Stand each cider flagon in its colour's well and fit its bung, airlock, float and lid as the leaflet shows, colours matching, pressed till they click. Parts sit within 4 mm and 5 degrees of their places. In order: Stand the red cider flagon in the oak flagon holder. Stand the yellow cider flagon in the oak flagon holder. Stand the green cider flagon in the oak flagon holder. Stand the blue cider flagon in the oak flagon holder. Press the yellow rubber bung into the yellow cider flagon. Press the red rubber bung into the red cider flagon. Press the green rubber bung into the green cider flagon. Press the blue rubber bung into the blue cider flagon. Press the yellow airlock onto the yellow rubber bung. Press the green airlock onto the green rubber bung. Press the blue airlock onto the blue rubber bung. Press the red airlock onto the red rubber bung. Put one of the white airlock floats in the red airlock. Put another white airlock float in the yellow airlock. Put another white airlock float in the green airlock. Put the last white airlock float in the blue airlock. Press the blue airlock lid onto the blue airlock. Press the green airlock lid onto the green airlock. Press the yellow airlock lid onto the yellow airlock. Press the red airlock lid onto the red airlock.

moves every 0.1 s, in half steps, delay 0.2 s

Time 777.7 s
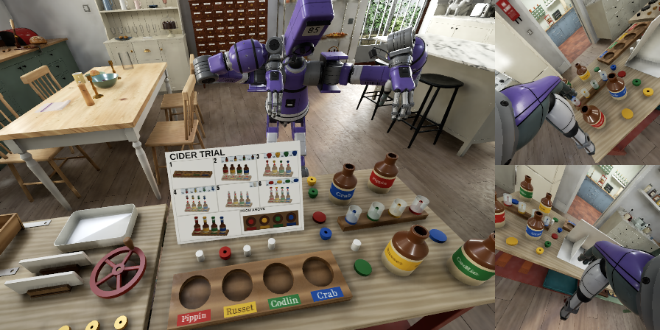C539 R530596461500600500494500400096t515488623i521606624m504606625r487607622e458565490 L625587431500600500506500600096t515512623i521394624m504394625r487393622e674580497

hold
R500496500 L500496500
R500486500e505502493 L500486500e496498493
R501474501e506498489 L501472501e494492490
R501462501e508488491 L500462500e489484488
R500452500e507478493 L499452501e487478485
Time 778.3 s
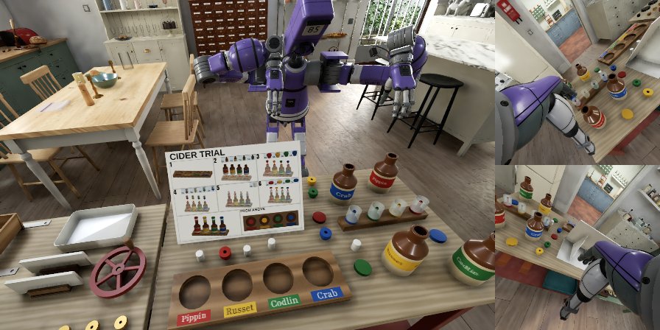C539 R530593461500600500494500400096t515488623i521606624m504606625r487607622e459564489 L625584431500600500506500600096t515512623i521394624m504394625r487393622e673580495

R500448500499500501500e507470496 L499448501e487472488
R500454500e504466499 L500452500499500499500e492468494
R500456500e504466502 L500454500e492466497
R500456500e503464503 L500456500e493464498
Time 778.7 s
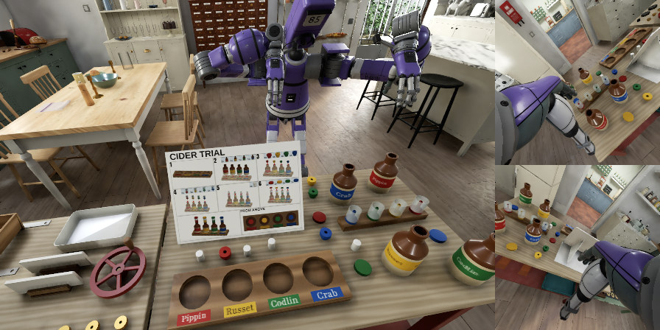C539 R530582461500600499494499400096t515488623i521606624m504606625r487607622e460558488 L625574432500600500506500600096t515512623i521394624m504394625r487393622e671574493

R500454500e501462504 L500454500499500501500e494462500
R499458501e500464506 L500458500e496464501
R499458501e501466504 L500458500e494464500
R500456500499500499500e502462506 L500456500e494460500
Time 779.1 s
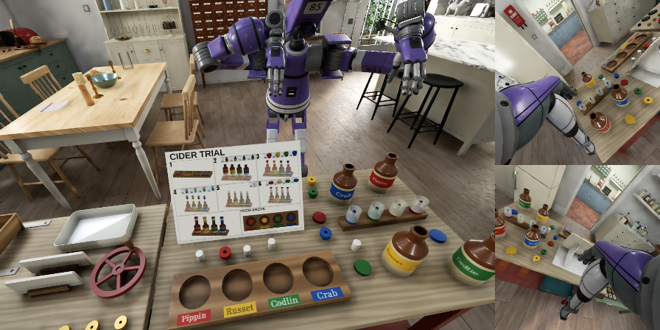C539 R530573461500600499494499400096t515488623i521606624m504606625r487607622e461551489 L625564432500600499506501600096t515512623i521394624m504394625r487393622e669566493

R500458500e501464507 L501458501e494464500
R500468500e501470507 L500468503e496472501
R500468500e502470506 L499468501e494470502
R501462501e502464509 L500462500e493464504
